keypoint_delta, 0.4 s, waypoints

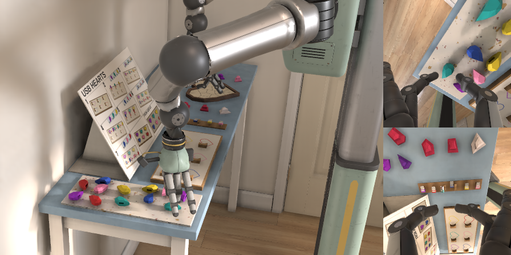R 41 736 1808, 0 100 0, 98 0 -22, 29, tips 0 -25 129, 23 102 129, 0 21 130, -23 102 129. L -11 818 1246, 1 100 -6, -33 6 94, 34, tips 0 27 145, 23 -103 129, 0 -25 146, -23 -103 129. Base. Camera 1669, 2 44 90, 100 -5 0

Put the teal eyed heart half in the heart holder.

R500500500504500499495500501t500501499i500501500m500498500r500501500 L499524501498500504500499495t500500500i500500500m500499500r500500500 B500500500
